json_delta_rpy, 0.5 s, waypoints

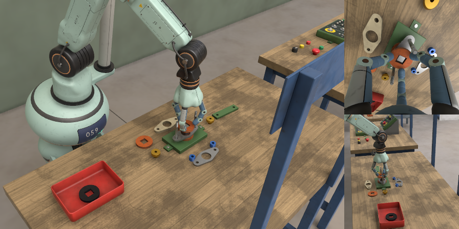R 423 89 74, 1 1 -100, 99 -16 1, 42, tips 0 -28 146, 25 14 146, -26 14 146. Base. Camera 911 -649 791, -47 63 -61, 78 62 5

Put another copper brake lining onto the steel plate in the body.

{"arm": {"position": {"x": -0.1, "y": 0.1, "z": -14.4}, "rotation": {"roll": 0.2, "pitch": 0.8, "yaw": 0.5}, "grip": 0.19, "thumb": {"thumb_x": 0.0, "thumb_y": 18.0, "thumb_z": -7.9}, "index": {"index_x": -24.9, "index_y": -14.0, "index_z": -13.0}, "middle": {"middle_x": 24.1, "middle_y": -13.9, "middle_z": -13.1}}, "base": {"forward": -0.1, "left": 0.0, "turn_left": 0.0}}
